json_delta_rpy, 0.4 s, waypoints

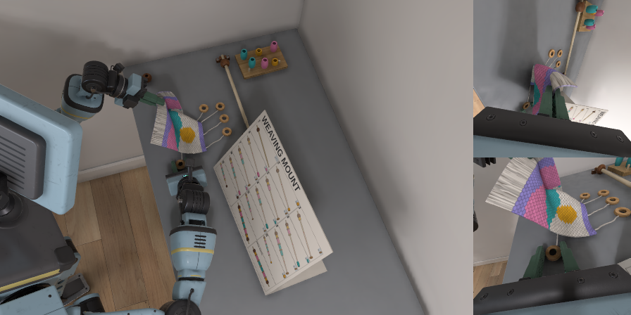R 587 49 20, 20 83 -52, 97 -23 1, 31. L 612 214 126, 68 -41 -61, 55 -26 79, 3. Base. Camera 359 -580 1440, 25 36 -90, 86 -51 3

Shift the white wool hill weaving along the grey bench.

{"right": {"position": {"x": 0.6, "y": -0.8, "z": 0.1}, "rotation": {"roll": -0.1, "pitch": 0.0, "yaw": 0.0}, "grip": 0.42}, "left": {"position": {"x": -0.1, "y": 0.1, "z": 0.0}, "rotation": {"roll": -0.1, "pitch": 0.0, "yaw": 0.1}, "grip": 0.00}}
